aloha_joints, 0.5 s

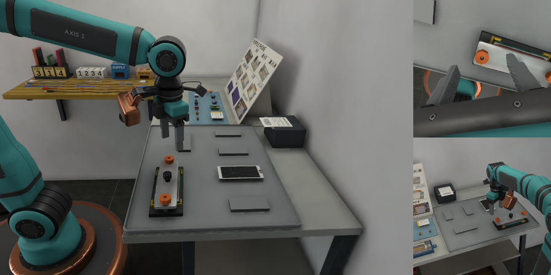R joints 11 -17 122 0 75 148, 468 -77 115, 0 0 -100, 36 -93 0, 70. Camera 404 -705 473, 22 85 -49, 97 -23 3
[0.187, -0.294, 2.124, 0.003, 1.305, 2.589, 0.64]

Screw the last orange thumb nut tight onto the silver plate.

[0.154, -0.228, 1.940, 0.003, 1.425, 2.622, 0.64]
